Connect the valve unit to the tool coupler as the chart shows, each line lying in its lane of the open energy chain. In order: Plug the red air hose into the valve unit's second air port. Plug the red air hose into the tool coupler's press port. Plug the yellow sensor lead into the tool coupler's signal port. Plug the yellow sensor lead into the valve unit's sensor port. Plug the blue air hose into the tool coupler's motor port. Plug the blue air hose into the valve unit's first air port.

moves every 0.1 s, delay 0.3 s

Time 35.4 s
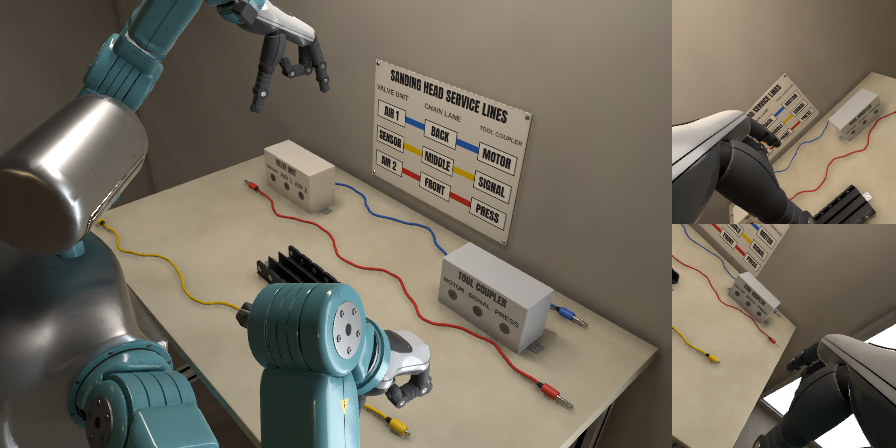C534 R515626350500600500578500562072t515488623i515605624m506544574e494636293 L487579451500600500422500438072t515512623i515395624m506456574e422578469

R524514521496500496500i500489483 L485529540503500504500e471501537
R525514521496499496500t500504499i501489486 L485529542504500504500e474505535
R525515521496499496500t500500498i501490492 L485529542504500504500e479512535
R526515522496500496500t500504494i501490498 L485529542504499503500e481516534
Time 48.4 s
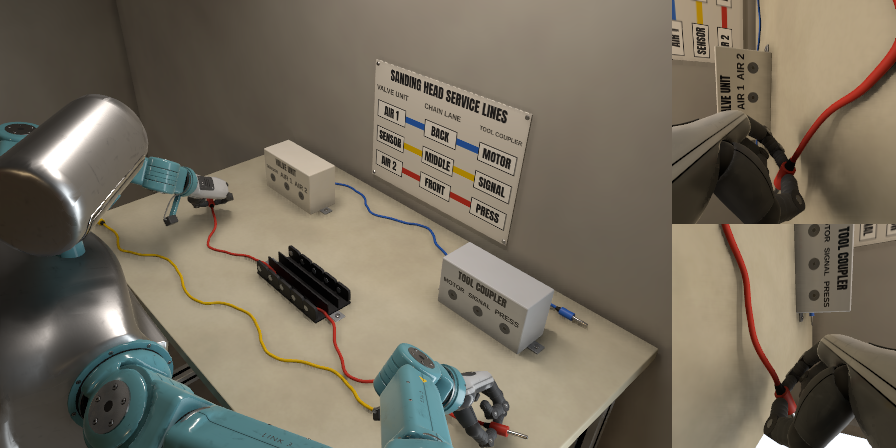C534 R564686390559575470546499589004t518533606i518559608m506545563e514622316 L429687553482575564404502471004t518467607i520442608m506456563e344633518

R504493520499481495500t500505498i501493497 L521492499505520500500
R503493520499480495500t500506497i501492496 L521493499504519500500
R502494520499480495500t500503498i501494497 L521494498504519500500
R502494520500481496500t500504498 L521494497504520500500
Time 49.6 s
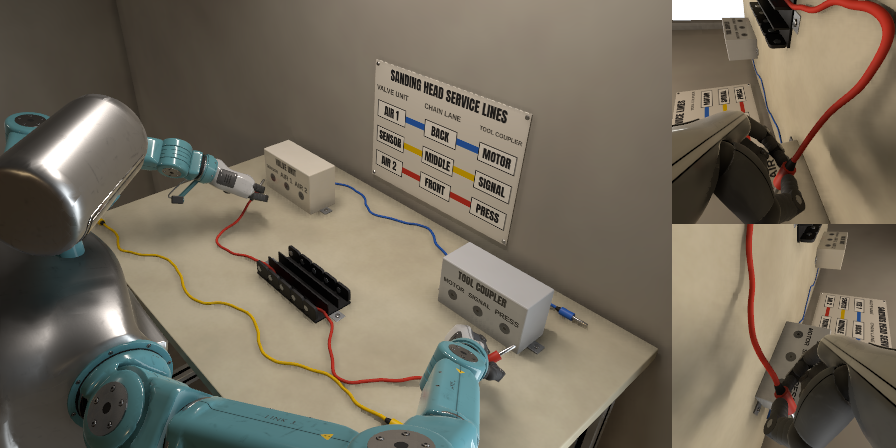C534 R566679418574560529464499593004t518533606i518559608m506545563e516617323 L458679549541564565415501553004t518467607i520442608m506456563e350628520

R498498516502486497500 L516498495501514500500
R499498514501487497500 L515498494501514500500
R499498512501489498500 L512498495501512499500i501512492m500499500
R499498508501493499500 L508498497501508499500
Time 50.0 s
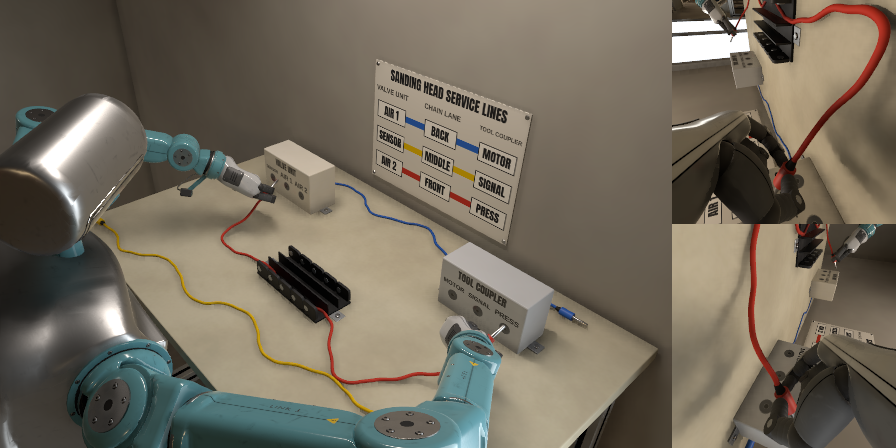C534 R564678426569556546445499584004t518533606i518559608m506545563e518617327 L465678547554562557427500569004t518467607i520442608m506456563e356628522

R500499503500497499500
hold
R500500500
hold
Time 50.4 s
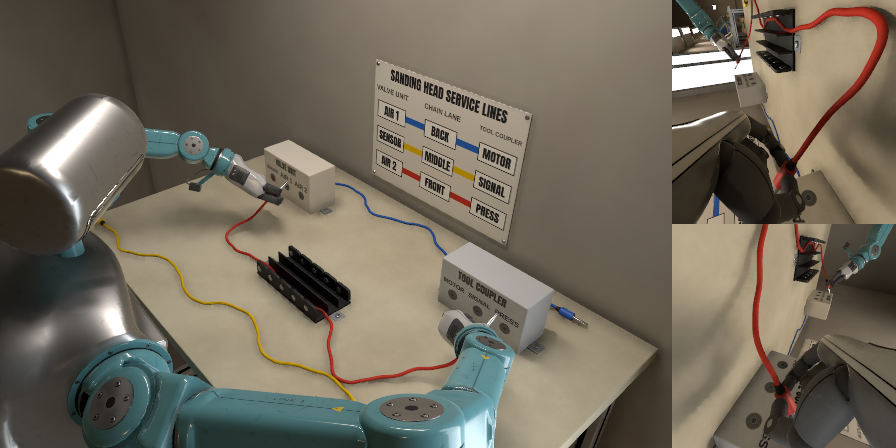C534 R564677430565554554436500577004t518533606i518559608m506545563e519617331 L469678545561561551436500577004t518467607i521442608m506455563e358631522

R501501500499500501500t500504498i501493497 L500501500t501490495i501514491
R501503501497500504500i501493496 L501503500498500502500t501489494i501515490
R502505502495500507500t500505498e501483520 L502505501495499505500
R503508503493500509500 L503507502493499508500
R504509503491500511500 L504508503493499509500t500488493
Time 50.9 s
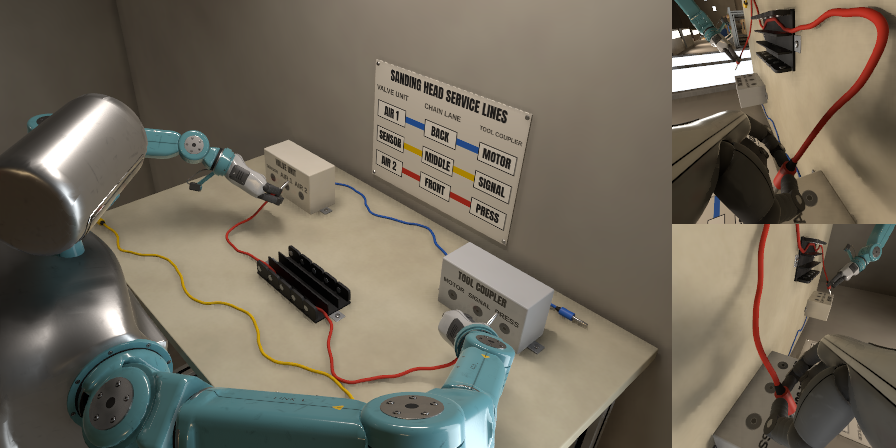C534 R564677430564555553436501577004t518533606i518559608m506545563e519615332 L469678545561561551436500577004t518467607i518442608m506455563e359631523

R505510503490500512500 L504509503492499509500
R505510503490500512500 L504509503492499509500e520494502
R504510504490500511500e501497530 L504509503492499509500
R504510504491500510500e503505526 L505508503493499509500
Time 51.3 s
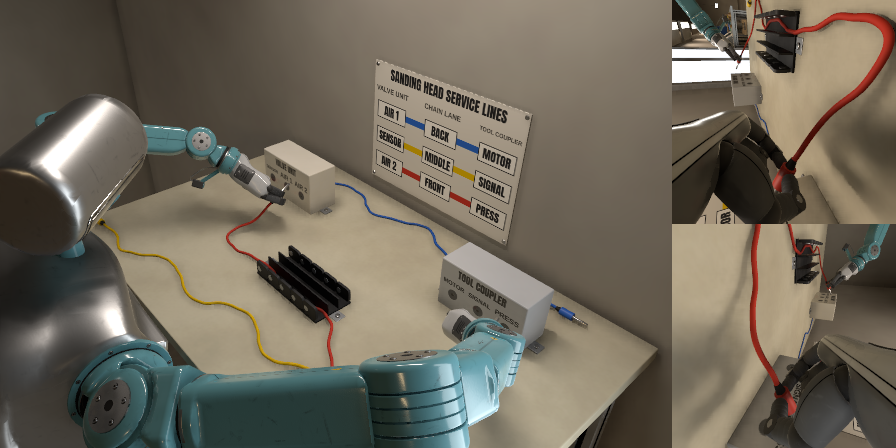C534 R565681431555569547436500577004t518533606i518559608m506545563e520608345 L470681546553572545435500576004t519467607i518442608m506455563e365630524

R506511505493500508500e504510522 L506510504495499507500
R507510506496500505500 L507509506497500505500
R504504504498500502500 L505505504498500502500
R501502501
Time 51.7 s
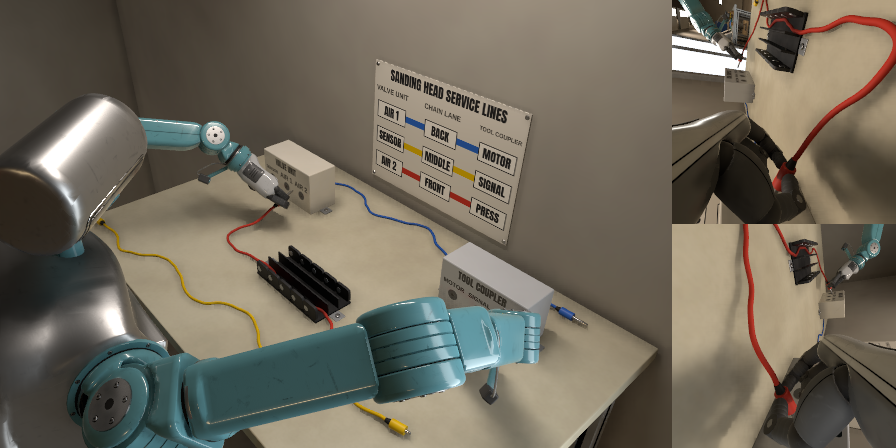C534 R567686432543583536436500576004t518533606i518559608m506545563e521609357 L471686547542583537434500575004t519467607i518442608m506455563e373629524

hold
hold
hold
hold
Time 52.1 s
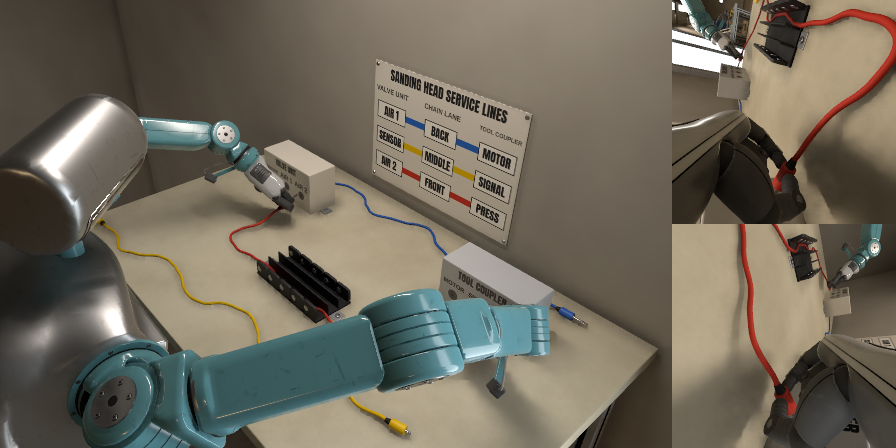C534 R568688433541585534435500576004t518533606i518559608m506545563e521610359 L473688548540585535434500575004t519467607i518442608m506455563e376630524

L501502498
L503504496
hold
hold
hold
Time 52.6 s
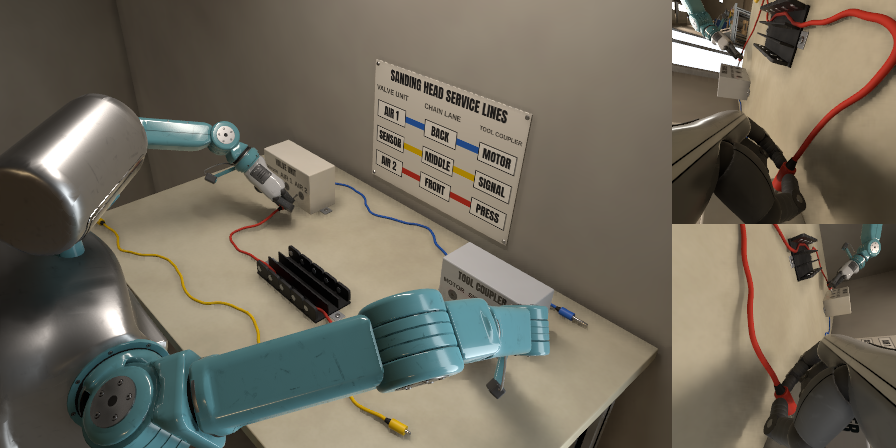C534 R568688433541585534436500576004t518533606i518559608m506545563e521610359 L473689547540585535434500575004t519467607i518442608m506455563e377630524

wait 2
Lt499488494
hold
R501500501 L501500501
R502500502e502505500 L503501502
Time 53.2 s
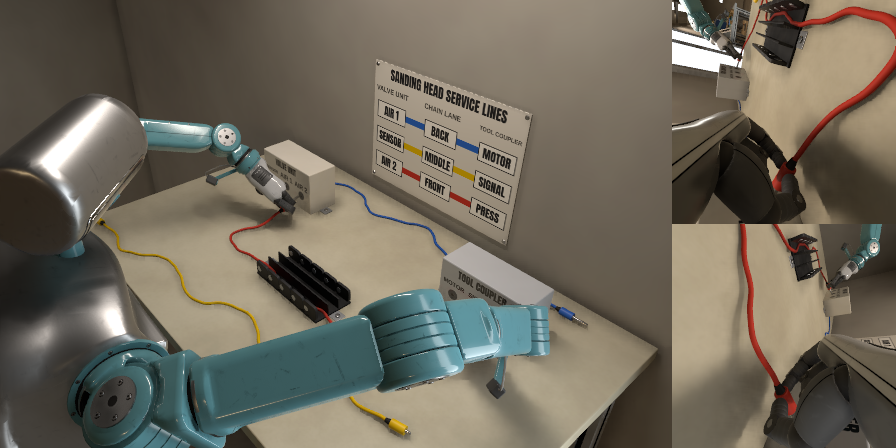C534 R568688433541585534436500576004t518533606i518559608m506545563e521610359 L474689547540585535434500575004t519467607i518442608m506455563e377630524

R503500503e502506500 L505501502
R504501503e503508500 L505500503
R504499503 L504498503
R503499502 L502498504
